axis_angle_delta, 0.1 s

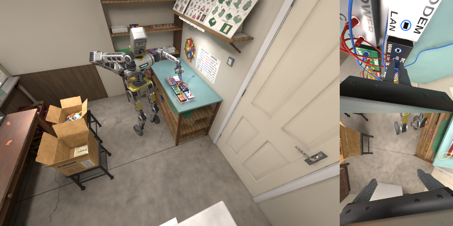R 370 -283 1264, 0 0 -100, 0 100 0, 110. L 223 478 903, 47 -21 -85, 40 92 0, 11. Base. Camera 1193 -726 1882, -47 49 -73, 71 71 2

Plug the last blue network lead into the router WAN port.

right position: 0.0 0.0 -0.1
left position: -0.1 0.0 -1.8; rotation: 0.00 0.00 1.00 0.5; gripper: 0.0
base: 0.0 0.0 0.0
